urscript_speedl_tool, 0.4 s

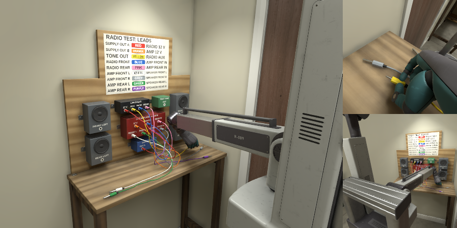R 139 537 1333, 7 90 44, 84 18 -52, 0, tips 17 38 104, 19 57 103, 7 31 73, -8 28 66, -17 30 56. Base. Camera 1419, 1 24 97, 100 -2 0

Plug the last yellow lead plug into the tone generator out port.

speedl(in_tool([0.002, 0.000, -0.004, 0.00, 0.00, 0.00]), a=5)
rq_move(255)
set_thumb([0.000, 0.000, 0.000])
set_index([0.000, 0.000, 0.000])
set_middle([-0.002, 0.002, -0.003])
set_ring([0.000, -0.001, -0.003])
set_little([0.000, 0.003, -0.001])
set_base([0.000, 0.000, 0.000])
